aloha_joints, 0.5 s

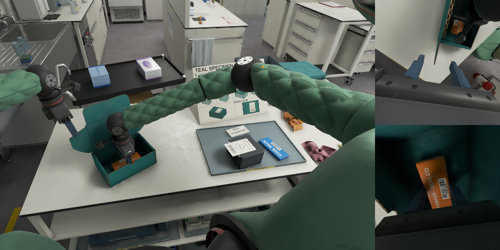R joints 83 4 -111 77 87 -68 -30, 771 198 21, 0 0 -100, 96 27 0, 51. L joints 95 58 -104 100 96 -73 -34, 804 359 232, 4 -15 -99, -96 -27 0, 60. Torso joints 820. Base. Camera 43 235 774, 72 -31 -62, -39 -92 2
[1.666, 1.012, -1.814, 1.741, 1.671, -1.267, -0.597, 0.54, 1.444, 0.067, -1.931, 1.349, 1.511, -1.180, -0.522, 0.47, 0.820, 0.000, 0.000, 0.000]

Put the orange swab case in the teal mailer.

[1.666, 1.011, -1.814, 1.740, 1.671, -1.267, -0.597, 0.54, 1.446, 0.067, -1.929, 1.351, 1.513, -1.184, -0.522, 0.62, 0.820, 0.000, 0.000, 0.000]
